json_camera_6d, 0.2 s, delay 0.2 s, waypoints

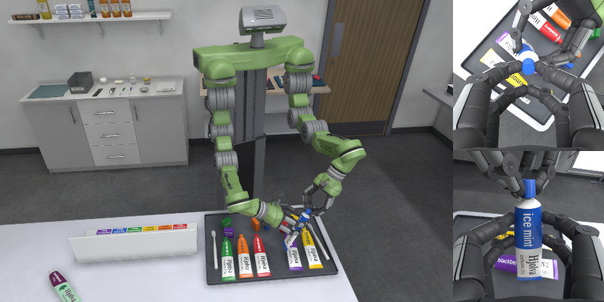R 265 260 1150, 90 34 28, 12 43 -89, 29, tips 18 -23 146, 18 23 146, -18 25 146, -18 -26 146. L 306 211 1145, -44 83 35, -67 -56 48, 12, tips 18 13 146, 18 -14 146, -18 -6 143, -18 4 143. Base. Camera 1005, -1 -84 -55
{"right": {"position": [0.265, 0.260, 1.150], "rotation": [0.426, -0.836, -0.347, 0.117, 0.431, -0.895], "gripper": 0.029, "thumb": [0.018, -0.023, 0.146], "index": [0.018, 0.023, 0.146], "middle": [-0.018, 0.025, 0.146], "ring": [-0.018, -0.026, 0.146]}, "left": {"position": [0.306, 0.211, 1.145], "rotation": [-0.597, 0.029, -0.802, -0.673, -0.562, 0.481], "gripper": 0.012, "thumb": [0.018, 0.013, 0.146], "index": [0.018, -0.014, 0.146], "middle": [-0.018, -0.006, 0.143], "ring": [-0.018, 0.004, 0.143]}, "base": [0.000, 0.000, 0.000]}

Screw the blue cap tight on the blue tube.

{"right": {"position": [0.265, 0.260, 1.150], "rotation": [0.430, -0.833, -0.349, 0.106, 0.431, -0.896], "gripper": 0.015, "thumb": [0.018, -0.012, 0.142], "index": [0.018, 0.008, 0.141], "middle": [-0.018, 0.007, 0.141], "ring": [-0.018, -0.009, 0.140]}, "left": {"position": [0.312, 0.220, 1.132], "rotation": [-0.897, -0.435, -0.073, 0.097, -0.356, 0.930], "gripper": 0.000, "thumb": [0.018, -0.004, 0.138], "index": [0.018, 0.011, 0.134], "middle": [-0.018, 0.010, 0.135], "ring": [-0.018, -0.012, 0.134]}, "base": [0.000, 0.000, 0.000]}
